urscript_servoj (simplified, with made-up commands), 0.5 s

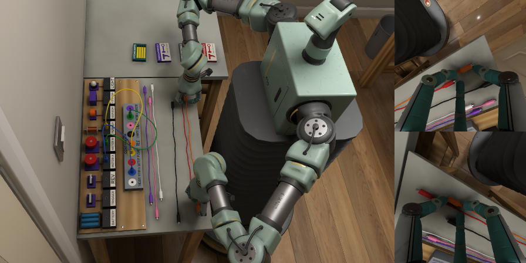R joints 69 45 -99 134 -150 105 148, 322 -187 30, 0 -4 -100, -2 100 -4, 30, tips 0 -38 146, 14 8 147, -14 8 146. L joints 67 55 -94 136 -149 104 140, 319 240 40, 0 5 -100, 1 100 5, 30, tips 0 38 146, 13 -8 147, -14 -8 147. Torso joints 389. Base. Camera 534 718 1297, -16 -51 -85, -99 10 12
right: servoj([1.2082, 0.7816, -1.7222, 2.3411, -2.6186, 1.8286, 2.5795])
right: rq_move(201)
right: set_thumb([0.000, -0.038, 0.146])
right: set_index([0.014, 0.008, 0.147])
right: set_middle([-0.014, 0.008, 0.146])
left: servoj([1.1741, 0.9603, -1.6493, 2.3746, -2.6011, 1.8209, 2.4397])
left: rq_move(202)
left: set_thumb([0.000, 0.038, 0.146])
left: set_index([0.013, -0.008, 0.147])
left: set_middle([-0.014, -0.008, 0.147])
set_torso([0.389])
set_base([0.000, 0.000, 0.0000])

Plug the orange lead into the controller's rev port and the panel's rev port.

right: servoj([1.1797, 0.7812, -1.7313, 2.3157, -2.6421, 1.8047, 2.5745])
right: rq_move(202)
right: set_index([0.014, 0.007, 0.147])
right: set_middle([-0.014, 0.008, 0.147])
left: rq_move(203)
left: set_thumb([0.000, 0.037, 0.146])
left: set_index([0.013, -0.008, 0.146])
left: set_middle([-0.013, -0.008, 0.146])
set_base([0.000, 0.000, 0.0002])
